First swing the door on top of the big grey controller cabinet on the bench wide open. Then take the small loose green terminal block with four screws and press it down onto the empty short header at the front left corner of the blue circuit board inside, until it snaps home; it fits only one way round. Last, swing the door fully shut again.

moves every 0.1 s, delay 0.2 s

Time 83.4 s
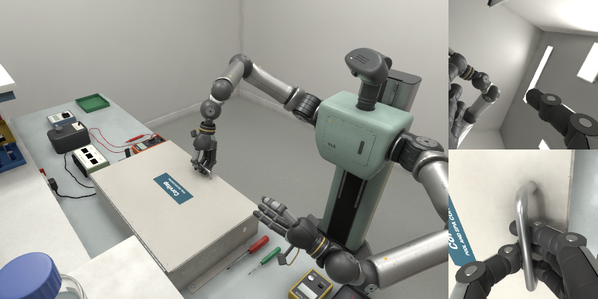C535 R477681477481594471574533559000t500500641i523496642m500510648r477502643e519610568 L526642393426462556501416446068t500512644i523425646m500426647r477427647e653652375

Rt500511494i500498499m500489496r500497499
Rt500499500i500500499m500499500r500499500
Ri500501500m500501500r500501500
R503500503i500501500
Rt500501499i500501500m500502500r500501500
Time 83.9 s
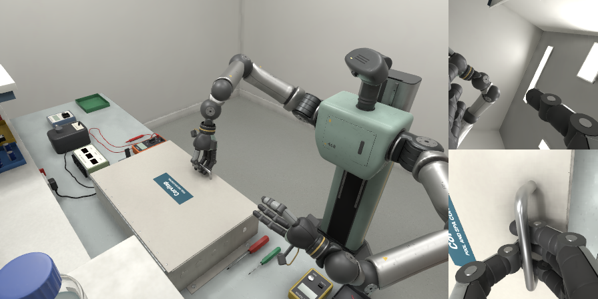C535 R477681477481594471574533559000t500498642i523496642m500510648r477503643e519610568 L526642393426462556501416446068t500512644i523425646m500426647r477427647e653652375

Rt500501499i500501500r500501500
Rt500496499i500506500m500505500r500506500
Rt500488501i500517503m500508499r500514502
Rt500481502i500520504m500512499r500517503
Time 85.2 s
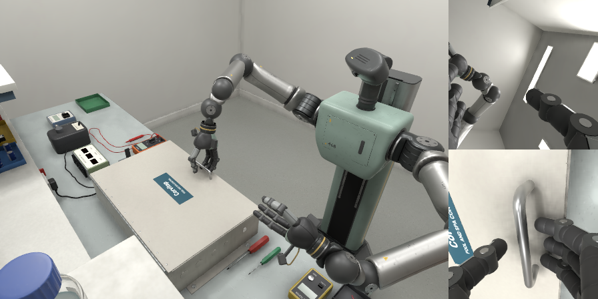C535 R477680477481594471574533559039t500473645i523521645m500530645r477525647e519610568 L526642392426462556502416446068t500512644i523425646m500426647r477427647e652652375

R505479508m500499502
R506468508i500499500m500493500
R506463507i500494499m500492499
R504464503i500493499
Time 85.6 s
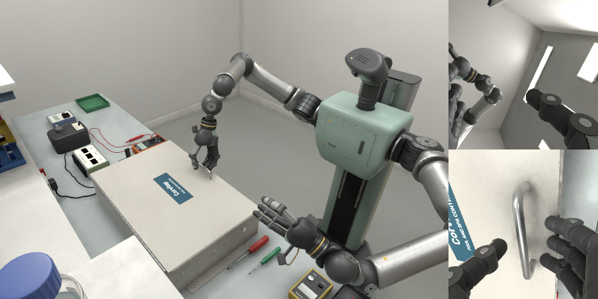C535 R479673480482594471574532559041t500473645i523532647m500532647r477525647e521607570 L526642393426462556501416446068t500512644i523425646m500426647r477427647e652652375

R502468501e509484491
R501472500e508485491
R501480501e505490492
R501491500e502496495
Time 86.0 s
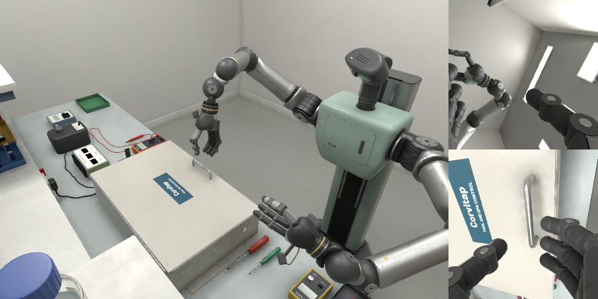C535 R479659481482594471574532559035t500473645i523526646m500526646r477525647e525601568 L526642392426462556502416446068t500512644i523425646m500426647r477427647e652652375

hold
hold
hold
R502499501
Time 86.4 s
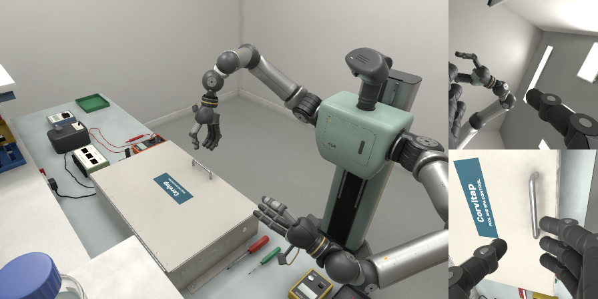C535 R479655481482594471574532559034t500473645i523526646m500525646r477525647e525600567 L526642393426462556501416446068t500512644i523425646m500426647r477427647e652652375

hold
hold
hold
hold
hold
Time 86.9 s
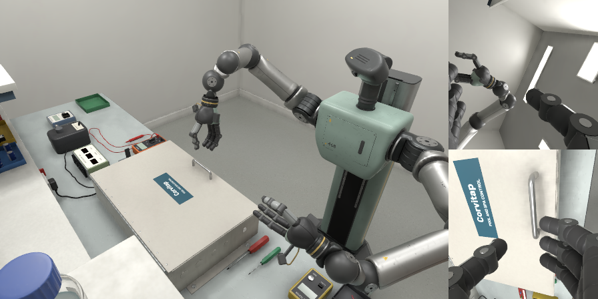C535 R480655481482594472574532559034t500473645i523526646m500525646r477525647e525600567 L526642393426462556502416446068t500512644i523425646m500426647r477427647e652652375

hold
hold
hold
hold
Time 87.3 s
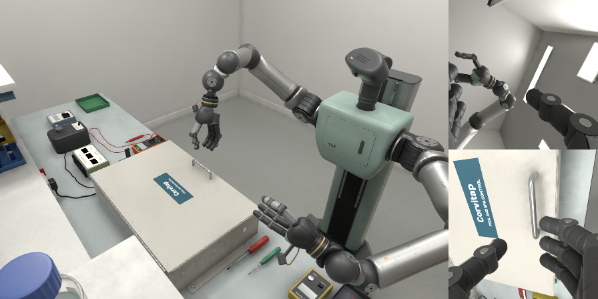C535 R480655481482594472574532559034t500473645i523526646m500525646r477525647e525600567 L526642393426462556502416446068t500512644i523425646m500426647r477427647e652652375

hold
hold
hold
hold
